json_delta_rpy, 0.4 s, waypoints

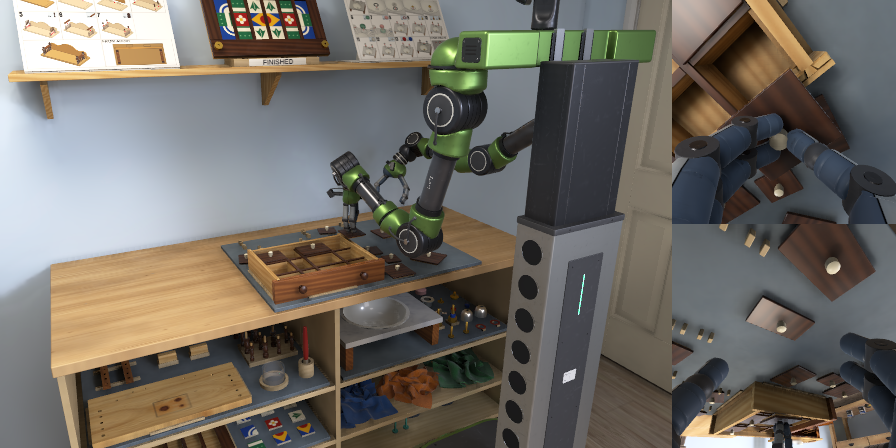R 706 -1 138, -32 38 -87, -77 -64 0, 83, tips 0 -51 146, 12 49 147, -12 50 146. L 528 265 121, 0 0 -100, 69 -72 1, 2, tips 0 10 146, 12 -10 147, -12 -9 147. Base. Camera -988 1109 723, 84 -43 -32, -46 -89 -1

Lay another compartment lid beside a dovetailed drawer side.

{"right": {"position": {"x": -0.1, "y": -0.6, "z": 0.0}, "rotation": {"roll": -0.1, "pitch": 0.1, "yaw": 0.0}, "thumb": {"thumb_x": 0.0, "thumb_y": -0.3, "thumb_z": 0.0}, "index": {"index_x": 0.0, "index_y": 0.4, "index_z": 0.0}, "middle": {"middle_x": 0.0, "middle_y": 0.7, "middle_z": 0.6}}, "left": {"position": {"x": 4.0, "y": 58.5, "z": -9.9}, "rotation": {"roll": 0.5, "pitch": 0.7, "yaw": 0.0}, "grip": 0.00, "thumb": {"thumb_x": 0.0, "thumb_y": -6.7, "thumb_z": -2.6}, "index": {"index_x": 0.0, "index_y": 4.5, "index_z": -1.4}, "middle": {"middle_x": 0.0, "middle_y": 5.8, "middle_z": -2.1}}, "base": {"forward": 0.7, "left": -0.4, "turn_left": 0.0}}
